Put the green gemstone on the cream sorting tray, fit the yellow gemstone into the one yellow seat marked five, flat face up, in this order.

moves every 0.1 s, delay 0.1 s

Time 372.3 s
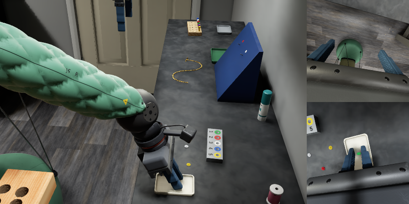C534 R515644385542591495487500401017e398517349 L481588492500600500488500401110e479585606

R499498501
hold
R499496502
R502486507
R507476515499500501505
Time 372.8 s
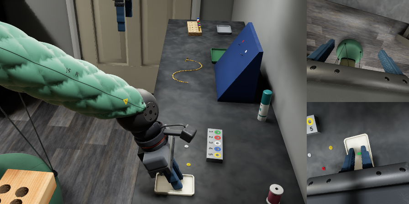C534 R515644385542591495487500401017e398516350 L481588492500600500488500401110e479585606

R515478528499499502500
R520488538500500503500
R519501537501500503500
R513509527501500503500
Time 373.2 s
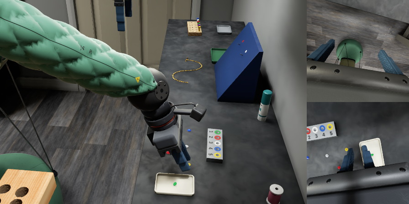C534 R522637397539592495487499401022e407512358 L481588493500600500487500401110e479585606

R506507513
R501501505
hold
L498498501
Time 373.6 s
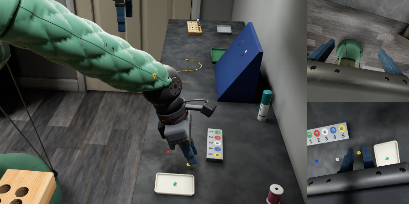C534 R525640401537593495488500401022e411513360 L481588492500600500487500401110e479585606

hold
hold
R500499501
L499499501
